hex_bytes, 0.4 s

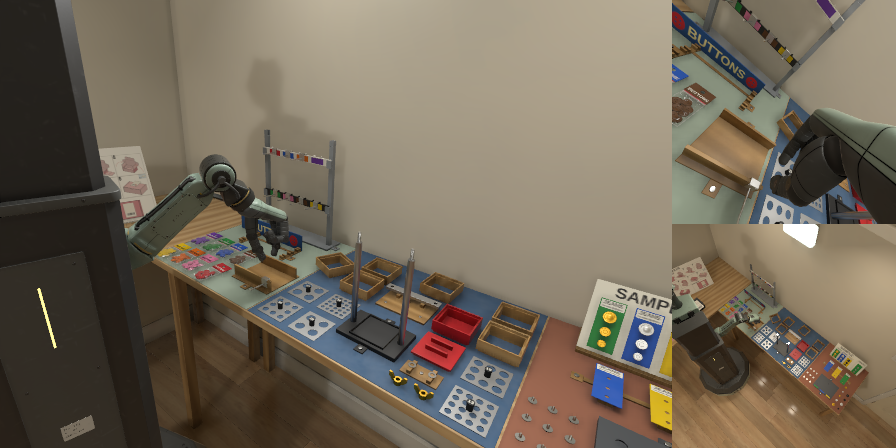R -162 438 898, 10 99 -9, 70 0 72, 8, tips 19 37 148, 21 75 150, 8 53 90, -13 48 80. Base. Camera 552, 2 36 93, 100 -4 0

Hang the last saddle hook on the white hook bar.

8137E38B0800800800EDC800800800800800800800800800800800800800800800
